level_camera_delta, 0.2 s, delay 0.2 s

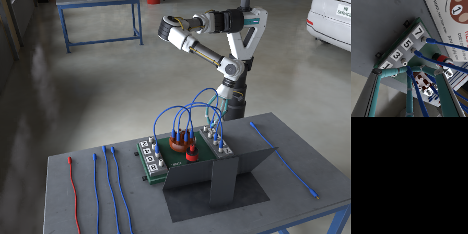R 176 791 1173, -32 93 -19, -78 -37 -51, 12, tips 0 -14 199, 10 5 199, -10 6 198. Base. Camera 935, 0 54 84, 100 1 0

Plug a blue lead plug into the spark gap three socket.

R497520500502499492488t500511497i485492494m515491493 B500500500
